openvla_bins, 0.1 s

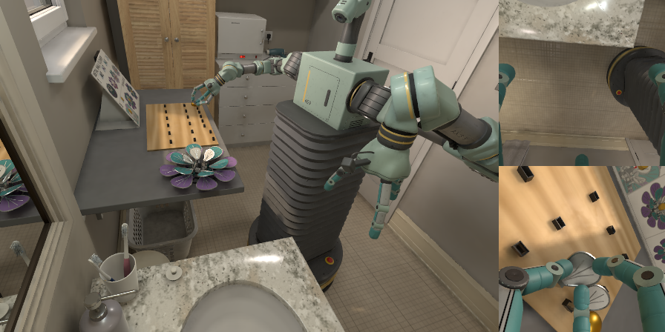R -282 -348 1425, -76 62 17, -55 -76 35, 26, tips 0 -20 145, 19 10 146, -19 11 146. L 246 78 567, -9 81 58, -79 -41 45, 142, tips 0 82 147, 71 -41 147, -71 -41 147. Base. Camera 645, 9 -81 -58

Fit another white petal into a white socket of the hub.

130 117 118 128 127 127 20 128 125 130 132 130 131 124 131 131 128 128 128 128 128 128 255 128 128 128 128 128 128 128 128 128 128 128 128
